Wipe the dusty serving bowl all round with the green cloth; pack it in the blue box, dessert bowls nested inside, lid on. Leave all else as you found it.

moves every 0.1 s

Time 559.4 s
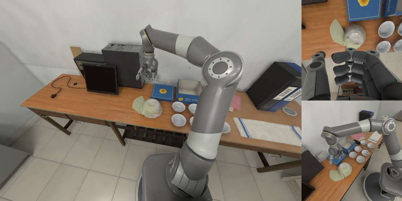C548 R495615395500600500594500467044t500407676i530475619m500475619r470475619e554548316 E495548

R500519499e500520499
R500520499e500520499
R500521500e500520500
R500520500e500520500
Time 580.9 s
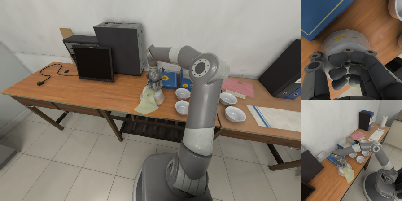C548 R507641397510599486560483422045t500402673i530473615m500470612r470471612e547552323 E495548

R502505498
Ri500502504m500506509r500506510
Ri500501503m500506510r500506511
R501506501504500502500m500506510r500506512
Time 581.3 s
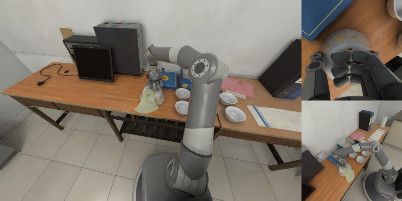C548 R507640398509599487560484422046t500404674i530475619m500473616r470474617e547552323 E495548

R500506504511500508500m500506511r500506513
R498506504514494511500m500506512r500506512
R496506505514485511500
R492506503509474508500e521500492
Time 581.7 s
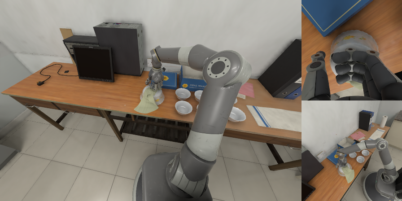C548 R505639401494600506572509431047t500407676i530475619m500477624r470477624e554547314 E495548

R488507501503464503500m500496494r500498494e516510507
R486508499500458501500m500495490r500495488e510513514
R485508496500455500500m500495489r500496488e507513514
R488504493501453500500m500497492r500496491e505512512
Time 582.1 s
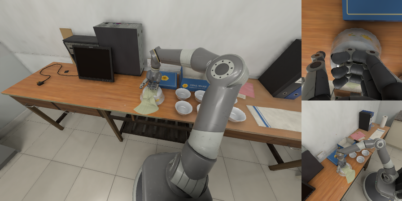C548 R499641399489599501599511488042t500407676i530474617m500473613r470473612e560551317 E495548

R490503490500453499500m500499499r500500501e505510510
R493503488500453499500i500501503m500502505r500502506e505509509
R496503487499453500500i500502506m500503507r500503508e505508507
R500503488499453500500i500503508e504508506
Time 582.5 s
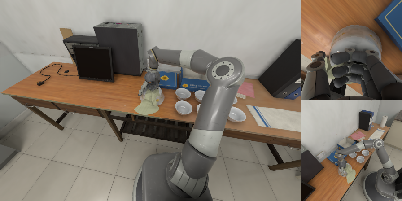C548 R497640395491599495582511556043t500407676i530474618m500474616r470474616e562555321 E495548

R502503489499454499500i500503509e503507506
R503504491499460499500i500503509m500501502e503506505
R505505493499468499500e502505504
R504505496499480499500i500502505
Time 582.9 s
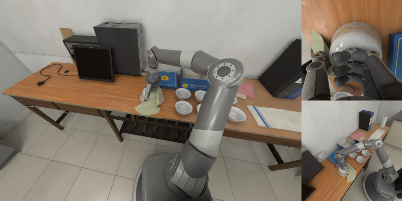C548 R499640392495599492541510590044t500407676i530475621m500475618r470474618e564557322 E495548

Ri500501502
R501506498i500499500
Ri500499498
Ri500499497
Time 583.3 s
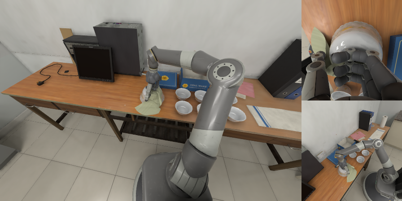C548 R499640391495599491539510591044t500407676i530474619m500474618r470474617e564557322 E495548

R500505499m500500502r500501503
Rm500500503r500501505
R501504498500495500500i500501501m500501505r500502506
R503503497500484500500i500502503m500501506r500502508
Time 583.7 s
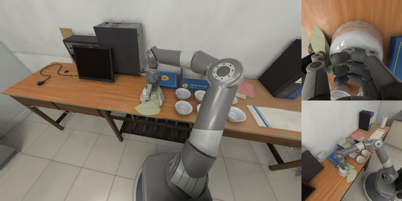C548 R499640391496599490533510594044t500407676i530474618m500474619r470474619e564557322 E495548

R506503497500473500500i500501502m500502506r500503508
R509503499500462500500e503504503
R511504501500457500500e504505504
R510504504500460500500e503505505
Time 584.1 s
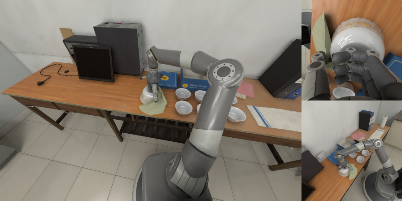C548 R503640391502600490478510597044t500407676i530475619m500474621r470474621e564558323 E495548

R507504504499469500500
R504504503499483500500
hold
hold
